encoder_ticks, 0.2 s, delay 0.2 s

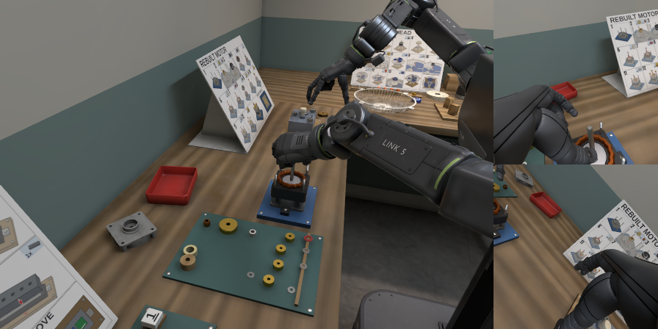R joints 131 47 -115 129 80 -65 75, 452 -118 173, 0 0 -100, 98 18 0, 81, tips 13 -11 103, 20 88 105, 6 90 105, -8 34 56, -18 33 50. L joints 111 68 -112 126 61 -38 87, 507 157 133, 12 -55 -83, -99 -5 -11, 34, tips 13 -7 104, 13 -70 105, 5 -37 63, -8 -34 56, -18 -33 50. Torso joints 641. Base. Camera 433 777 482, 23 -83 -51, -96 -28 2
3542,2584,742,3517,2954,1304,2897,81,13,-11,103,20,88,105,6,90,105,-8,34,56,-18,33,50,3314,2825,775,3486,2741,1613,3042,34,13,-7,104,13,-70,105,5,-37,63,-8,-34,56,-18,-33,50,641,0,0,2048

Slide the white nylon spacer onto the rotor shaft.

3543,2584,742,3516,2955,1304,2896,81,13,-11,103,20,89,104,6,90,105,-8,34,56,-18,33,49,3322,2837,712,3337,2971,1647,2637,12,13,-23,105,13,-57,105,5,-37,62,-8,-34,56,-18,-33,50,640,0,0,2048
